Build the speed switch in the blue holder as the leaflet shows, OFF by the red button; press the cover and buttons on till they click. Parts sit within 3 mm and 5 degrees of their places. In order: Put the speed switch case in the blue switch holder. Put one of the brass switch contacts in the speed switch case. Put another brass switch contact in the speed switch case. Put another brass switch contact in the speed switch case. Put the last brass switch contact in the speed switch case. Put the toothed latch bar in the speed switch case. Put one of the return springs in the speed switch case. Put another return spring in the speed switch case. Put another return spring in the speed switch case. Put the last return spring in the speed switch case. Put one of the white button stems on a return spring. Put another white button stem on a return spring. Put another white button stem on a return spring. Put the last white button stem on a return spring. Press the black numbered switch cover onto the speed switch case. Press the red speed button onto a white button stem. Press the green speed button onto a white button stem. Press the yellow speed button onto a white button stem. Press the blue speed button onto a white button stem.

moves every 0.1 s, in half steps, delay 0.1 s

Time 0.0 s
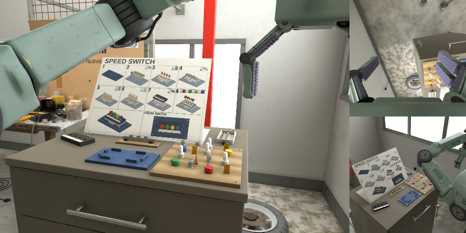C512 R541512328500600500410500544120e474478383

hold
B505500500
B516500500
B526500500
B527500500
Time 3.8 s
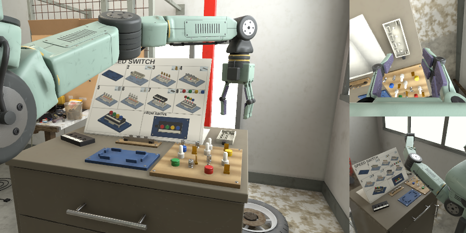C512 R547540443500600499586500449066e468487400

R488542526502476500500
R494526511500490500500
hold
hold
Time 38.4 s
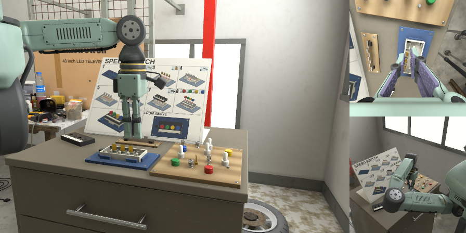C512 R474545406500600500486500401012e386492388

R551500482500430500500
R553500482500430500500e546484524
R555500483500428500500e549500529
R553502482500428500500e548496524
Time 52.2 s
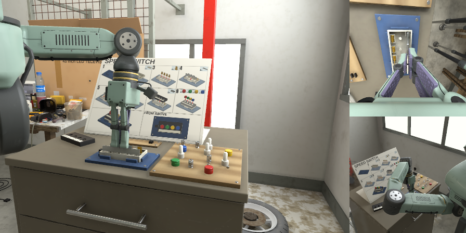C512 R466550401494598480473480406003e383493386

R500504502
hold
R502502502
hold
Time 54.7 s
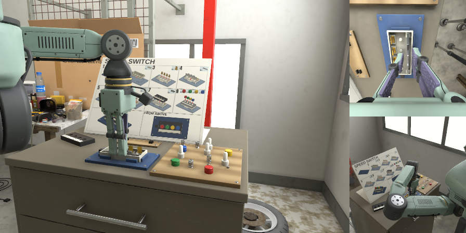C512 R466553400500600500472500404019e377493381

R500480500
R506466501
R515458505
R538468516
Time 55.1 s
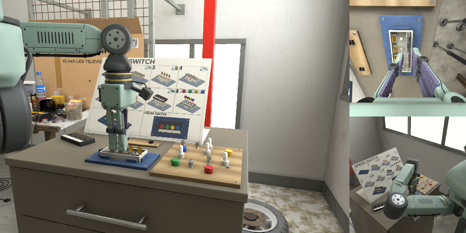C512 R466549400500600500472500404019e378491381

R560482527
R583494536
R601498543
R611500547
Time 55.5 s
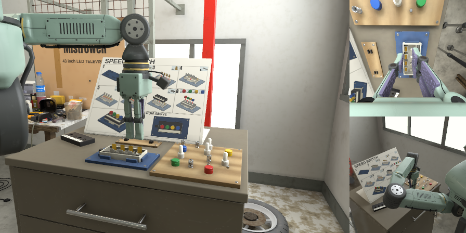C512 R478544405500600499472499404019e390487389

R613500548
R609500545
R601502543
R581504535
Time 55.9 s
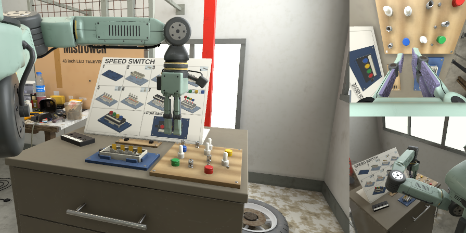C512 R503544415499600499472499404019e414486401

R560508527
R534514515
R515516507
R504512503
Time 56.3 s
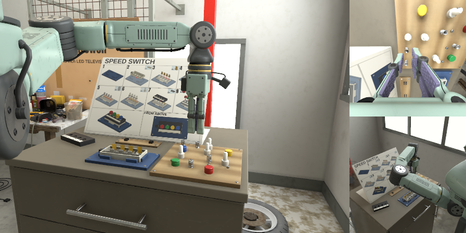C512 R516546421499600499472499404019e428488404

hold
hold
hold
R500516500
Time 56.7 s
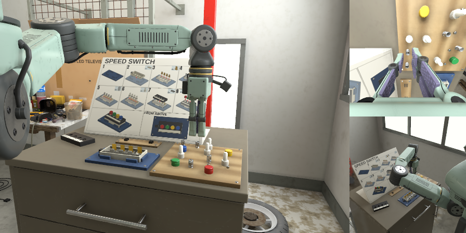C512 R517547421500600500472500404019e428488405

R500530502
R498530502
R498520500
R500512500
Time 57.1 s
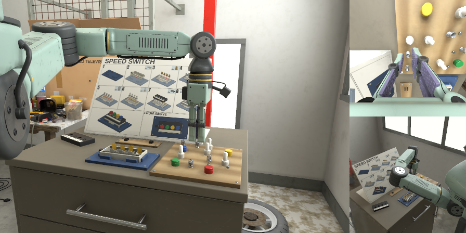C512 R517552421500600500472500404019e428491405

R502506500
R500502500
hold
R500500500500500500489
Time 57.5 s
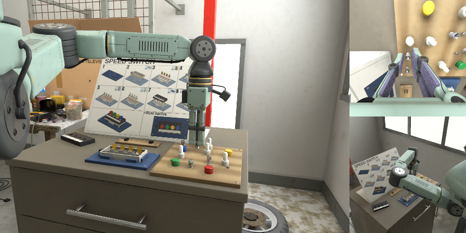C512 R517554421500600500472500404019e428491405

hold
hold
hold
hold
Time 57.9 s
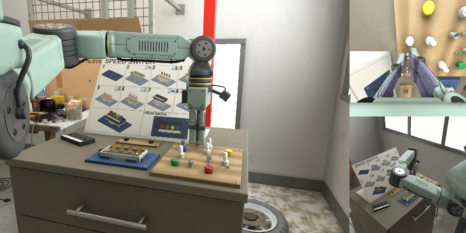C512 R517554421500600500472500404010e428491405

hold
R500498500500500500497
hold
R500500500
hold
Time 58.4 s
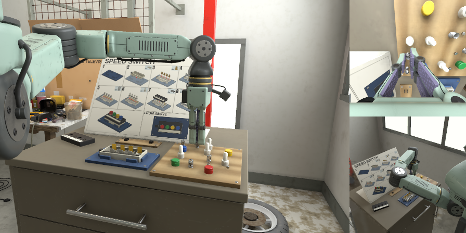C512 R517553421500600500472500404009e428491405

hold
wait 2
R498490500
R494480499
R477466495
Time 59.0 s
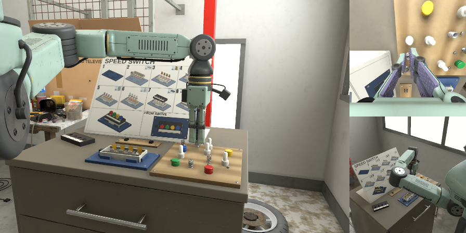C512 R517552421500600500472500404009e428491405

R457458489
R432464482
R411478477502500500500
R397492473
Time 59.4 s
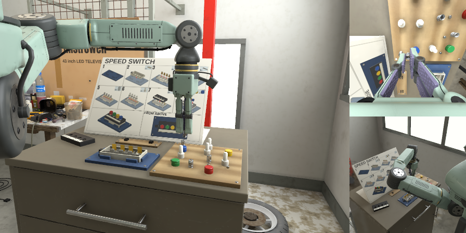C512 R505544418500600501472501404009e418487402

R388498471500500500500
R386500470
R386500470
R394502472
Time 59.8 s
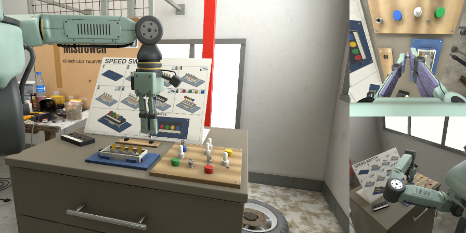C512 R484544413501600502472502404009e395486392

R397504473
R421512477500500500500
R440522483
R467522493
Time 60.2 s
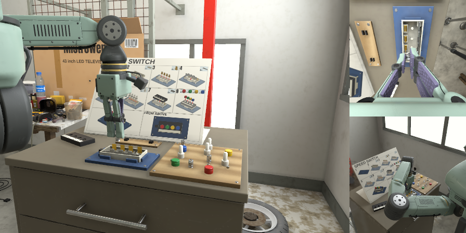C512 R461545407501600502472503404009e376490378

R486518497
hold
R500504500
hold
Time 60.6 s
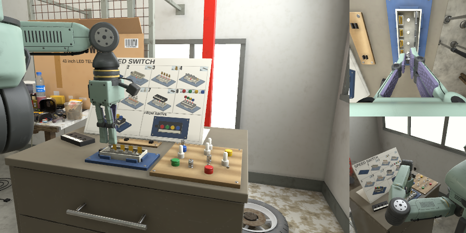C512 R458549406501600502472502404009e372492375

R500500500
R500500500
R500504500
R500510500
R500512500
R500510500
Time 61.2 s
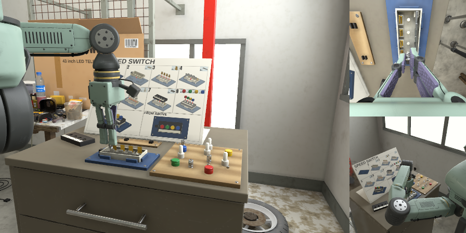C512 R458549406501600502472502404009e372493375

R500506500
R500504500
hold
hold
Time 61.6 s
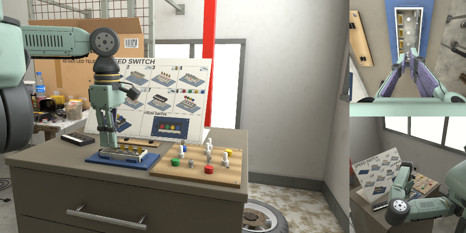C512 R458551406501600502472502404009e372493375

hold
R500500500500500500506
hold
hold
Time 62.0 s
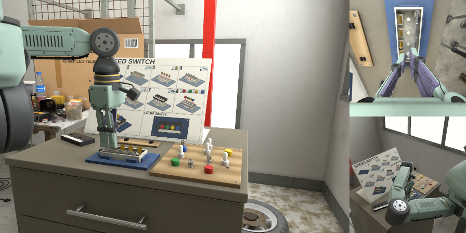C512 R458551406501600502472502404013e372493375

hold
hold
hold
R502490500
R507480497
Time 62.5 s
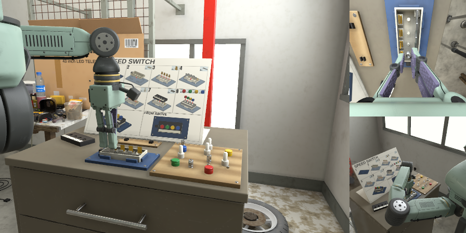C512 R458551406501600502472502404015e372493375

R524476491
R546478483498500500504
R573488474
R595496467
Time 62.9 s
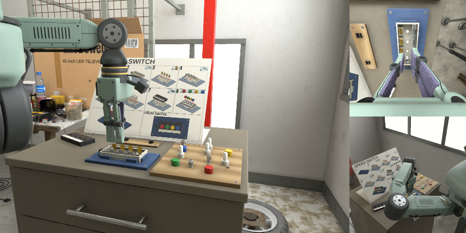C512 R465546404501600501472501404017e376490378

R611500460500500502500
R615500458e605482567
R615500458e610512570
R606500461e607514557
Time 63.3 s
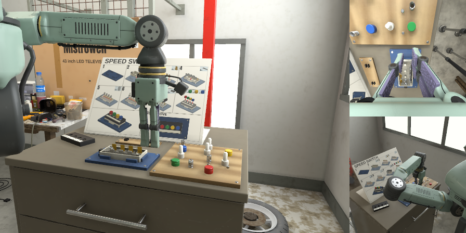C512 R489546395499600501472501404019e396485392

R595500467498500498500
R575500473
R546500483
R524500491
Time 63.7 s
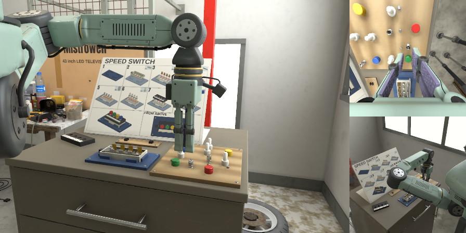C512 R508546388500600500472500404019e417485401

R509504498
R502506500
hold
hold
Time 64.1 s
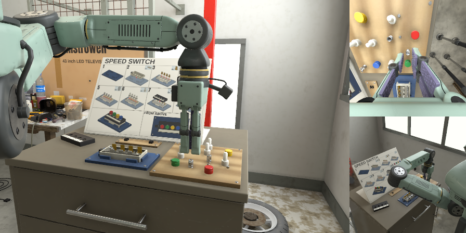C512 R510547387500600500472500404019e421485402

hold
R500516502
R500532502
R500532500
R498522498
